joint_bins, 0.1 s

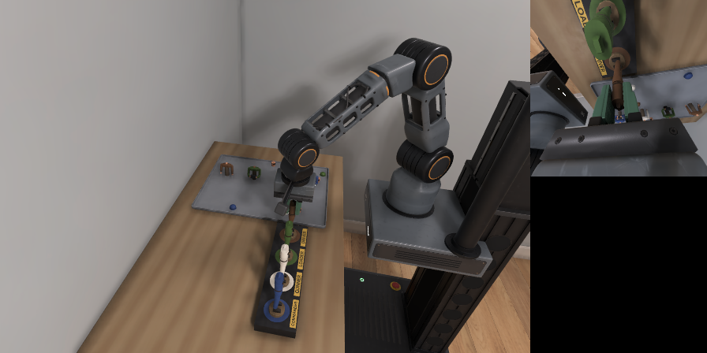R joints -37 19 105 -7 61 -51, 408 237 133, 1 -13 -99, 100 2 0, 17. Torso joints 475. Base. Camera 361 884 683, 15 -80 -58, -98 -21 3

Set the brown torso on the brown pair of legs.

128 129 128 128 127 128 0 128 128 128 128
